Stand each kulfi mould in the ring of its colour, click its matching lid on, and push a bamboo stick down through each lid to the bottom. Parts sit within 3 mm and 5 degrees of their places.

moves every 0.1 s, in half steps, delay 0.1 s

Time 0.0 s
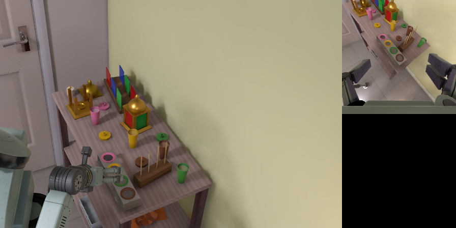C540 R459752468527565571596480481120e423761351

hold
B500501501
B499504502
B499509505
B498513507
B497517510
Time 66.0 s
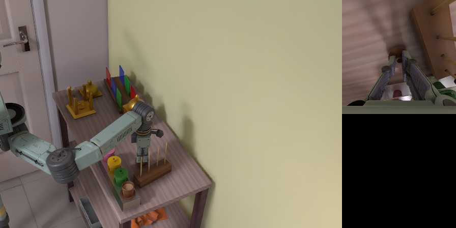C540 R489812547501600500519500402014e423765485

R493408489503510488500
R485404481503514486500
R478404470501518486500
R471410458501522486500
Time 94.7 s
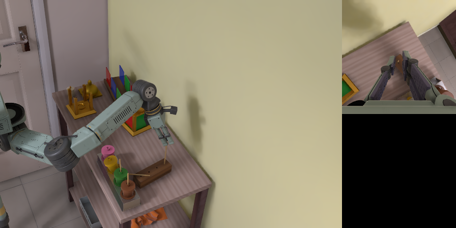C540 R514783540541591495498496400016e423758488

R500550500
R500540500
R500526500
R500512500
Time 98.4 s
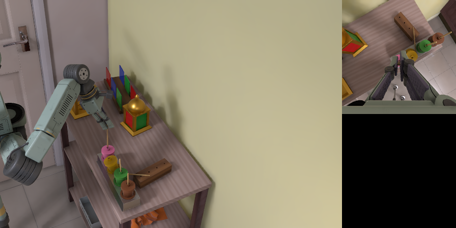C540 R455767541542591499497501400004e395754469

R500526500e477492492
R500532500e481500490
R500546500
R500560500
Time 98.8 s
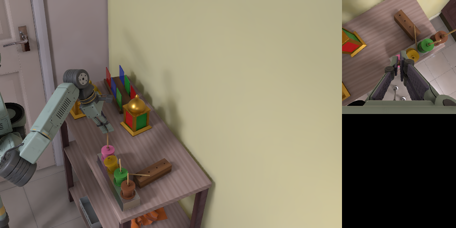C540 R455773541543590499497501400004e392754467

R500564500
R500564500
R500560500
R500552500
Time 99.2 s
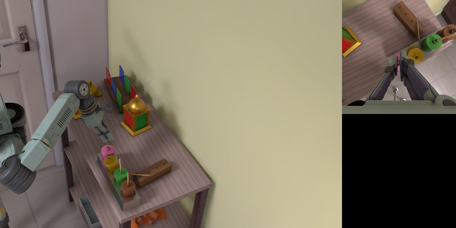C540 R455785541543590499497501400004e391760465

R500540500
R500530500
R500518500
hold
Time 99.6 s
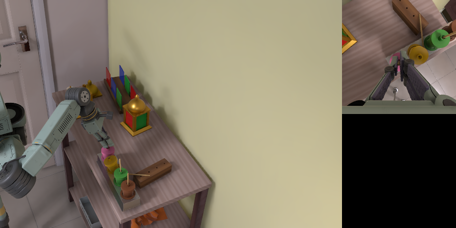C540 R455791541543590499497501400004e391762464

hold
R500504500500500502525
R500502500
hold
R500494500
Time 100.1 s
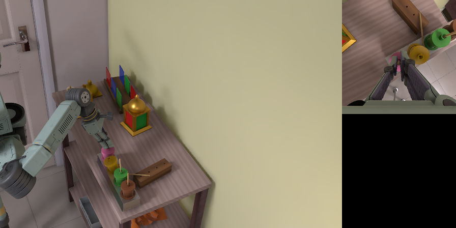C540 R455791541542591499497501400013e391762464

R500482500
R500466500
R500442500
R500424496
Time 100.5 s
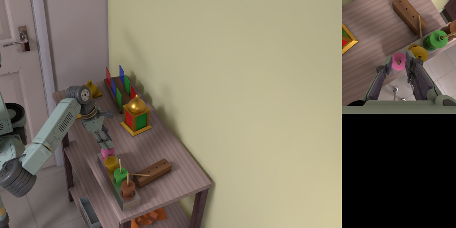C540 R455786541542591499497501400031e391759465

R500430474500502502500
R498458448498504504500
R499506440495506508500
R500548450495506508500e465518481
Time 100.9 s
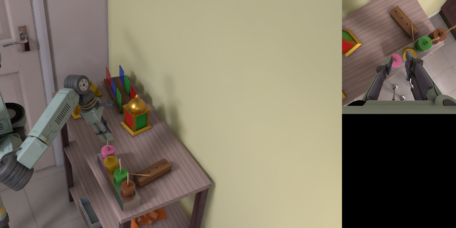C540 R454774534540592498495500400031e387757464

R500568468497504508500e461506485
R497564484498504506500
R498550494
R500534500
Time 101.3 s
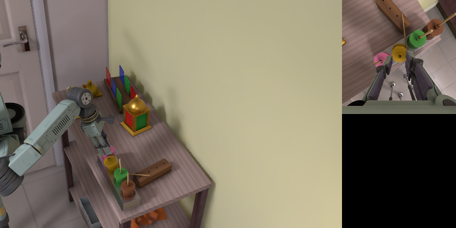C540 R454787528535594494491497400031e382759462

R500518500
hold
hold
hold
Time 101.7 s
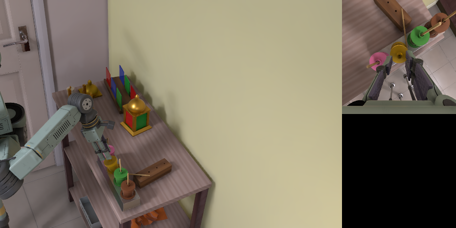C540 R454791528535593494491497400031e382760461

R504512498500500502500
R508524499
R510528499
R508524499
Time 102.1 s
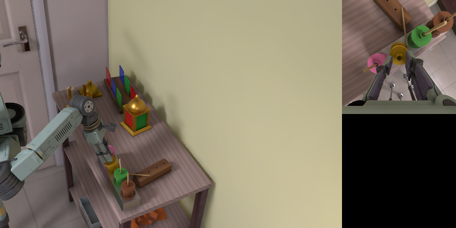C540 R456795527534594494491497400031e383762461

R506514498
hold
R500500500
hold
R500500500500500500469
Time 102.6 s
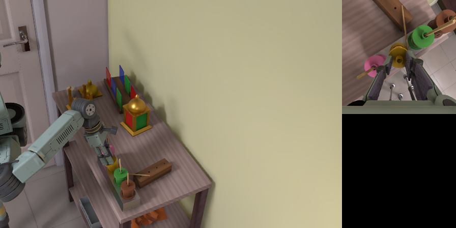C540 R456797527534594494491497400031e383763461

hold
hold
hold
hold
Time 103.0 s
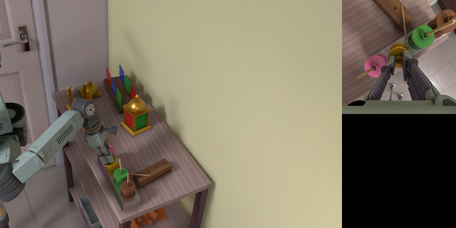C540 R456797527534594494491497400015e383763461

hold
hold
R500496500502500504500
R502494498501500508500
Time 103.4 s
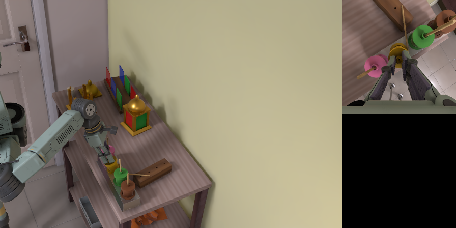C540 R457796527533594495491497400014e383763461

R508494499503500516500
R514494497504500522500
R518496497504500526500
R516498497504500528500
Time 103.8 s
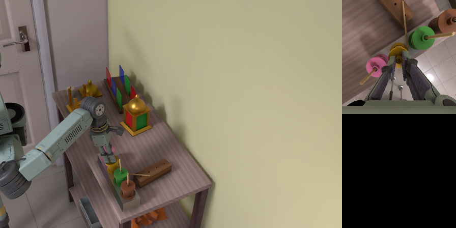C540 R459795527517598498492499400014e390761464

R516498497504500524500
R514500497502500520500
R510504499501500514500
R504504500501500508500
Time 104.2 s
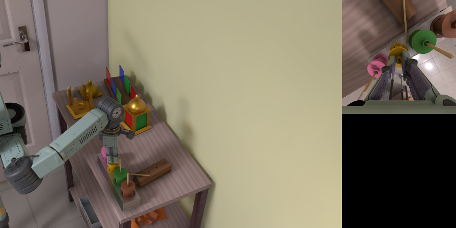C540 R462796526501600500492500400014e397760468

R502502500
hold
R500500500
hold
R500500500500500500514
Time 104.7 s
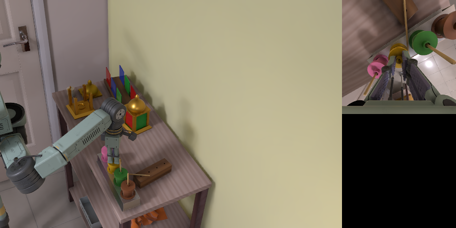C540 R462796526500600500492500400014e398760468

R500502500
hold
hold
R500498500
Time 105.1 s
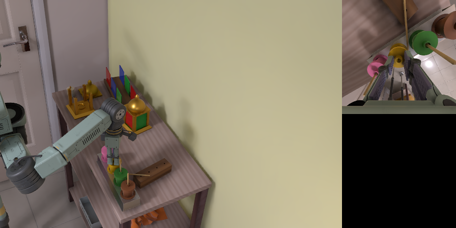C540 R462796526500600500492500400028e398760468

R500486500
R502470500
R514446497
R533428495500498500500
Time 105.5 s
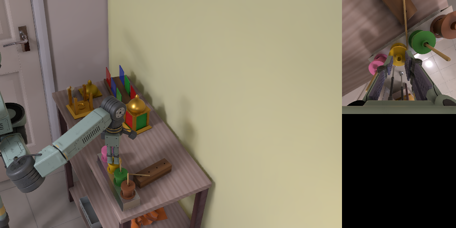C540 R463792526500600500492500400028e399757469

R557428488500494500500
R579442484500492500500
R594472483500492500500
R596504481498492500500
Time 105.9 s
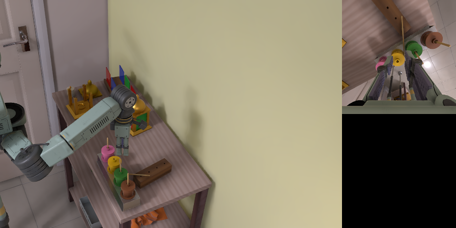C540 R477778523499600501496501400028e409752479

R575548486498492500500
R551584490498492500500
R531600492498492498500
R514594497500494498500
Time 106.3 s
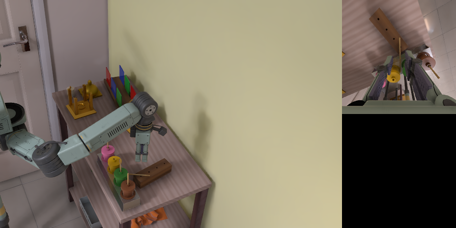C540 R491790521498600500502500400028e416759481

R504572498e493526483
R500548500e489500491
R500522500e492492497
hold
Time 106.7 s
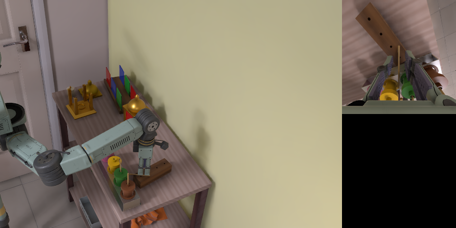C540 R492803520499600500504500400028e415761479

hold
hold
R502508500500498500486
R506518500
R506524500
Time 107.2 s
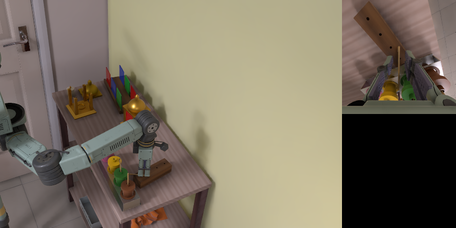C540 R492805520499600500505500400026e415762479

R502524500
R500522500
R500518500
R500510500
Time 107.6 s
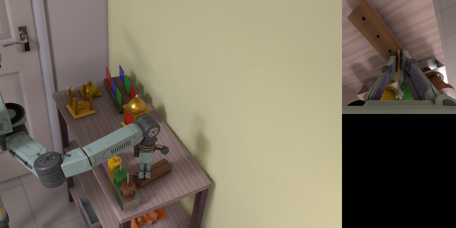C540 R493810521499600500505500400014e415765478

hold
hold
R500502500500500500486
hold
hold
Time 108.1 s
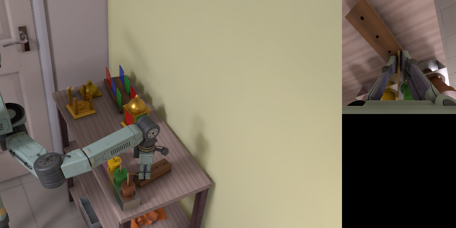C540 R493810520499600500505500400013e415764478

hold
hold
hold
R500498500
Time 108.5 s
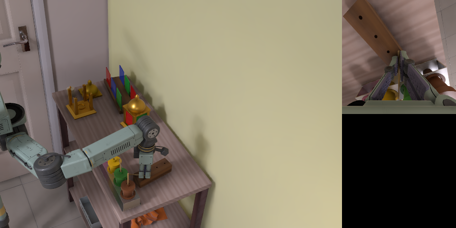C540 R493810520499600500505500400004e415765478

R500490500
R508486501
R520488502
R530488502500498494500
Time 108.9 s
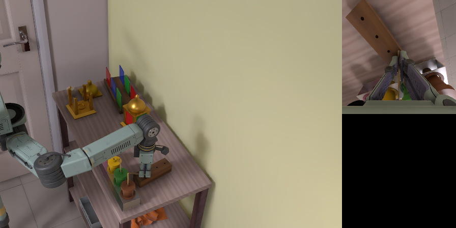C540 R494808521499600500505500400004e417764479

R536482507499494488500
R533470513500490480500
R529460520502486474500
R520454522504484468500
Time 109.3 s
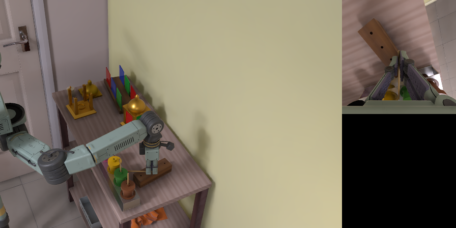C540 R501803523510600500510499401004e417762480

R514450523506484468500
R504448522506484468500
R494450522508484469500
R484450519508484469500
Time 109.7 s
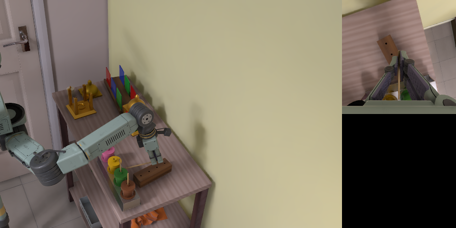C540 R504792528533594507523499403004e410761475

R481450519510484471500
R477452518510482471500
R475454516510482471500
R473454514512484471500
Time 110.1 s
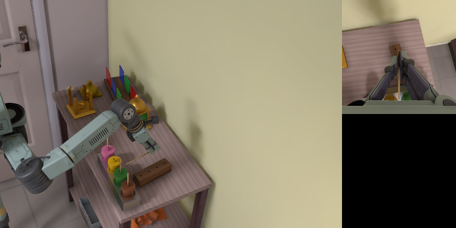C540 R499782532552584519535499406004e400765467

R471456512514484471500
R469460508514482471500
R467464505514482473500
R466468503516484473500
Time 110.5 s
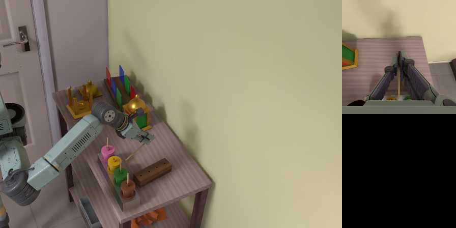C540 R492772534566568533546499411004e391775461

R464472501518484473500
R460476497518482473500
R454478494518482473500
R452480492518482473500
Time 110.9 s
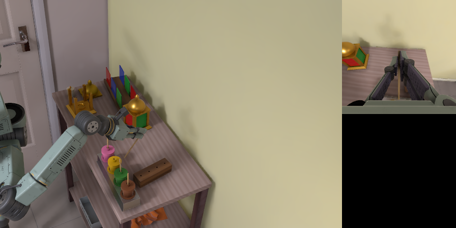C540 R484766534572548550557500418004e381792457

R453482490520484475500
R453486486522484478500
R453488482522482478500
R456492478522482476500
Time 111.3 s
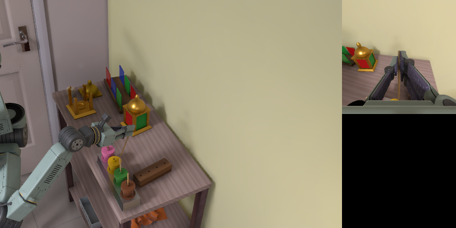C540 R473762531573526564566500425004e374813458

R460498477522484478500
R464502477522484480500
R467504479519484481500
R473508482517486485500
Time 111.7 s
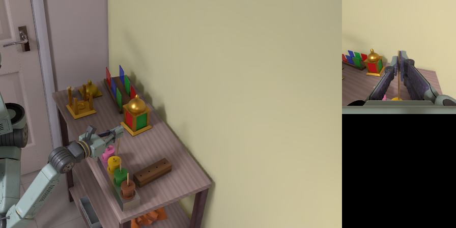C540 R464762526567503574574500433004e371834467

R479510486511490491500
R487508493504496496500
R494502498502498498500
hold
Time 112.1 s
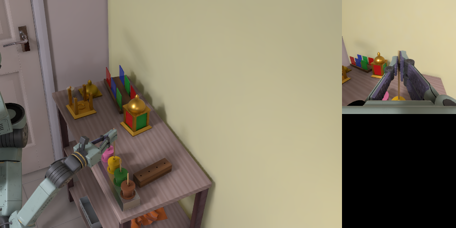C540 R460763523563493578578500437004e370841471

hold
hold
Re506504504
Re517512513
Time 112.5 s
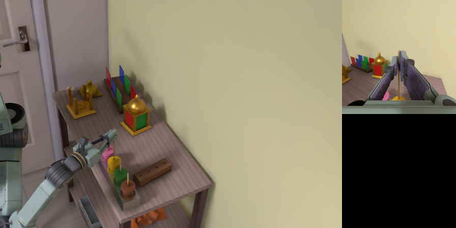C540 R460763524562493578578500438004e370842472

Re527518518
R502504500e525518520
R502508500500500502500e513516515
R504512500
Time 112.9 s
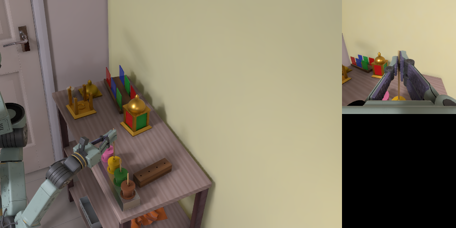C540 R461764524562493578578500438004e375845475

R502516500
R500518500
R500518500
R500520500
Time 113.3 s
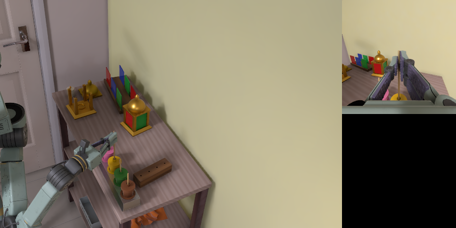C540 R461768524562493578578500438004e374848478

R500524500
R500536500
R502548500
R502556502
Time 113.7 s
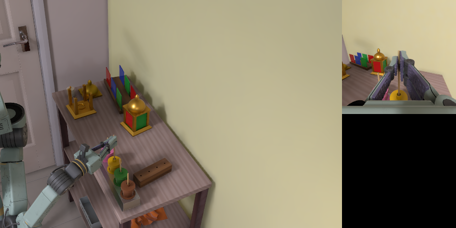C540 R461774523562492578578500438004e372854483

R500560502
R500558500
R502554500e495534542
R502548500e497530538
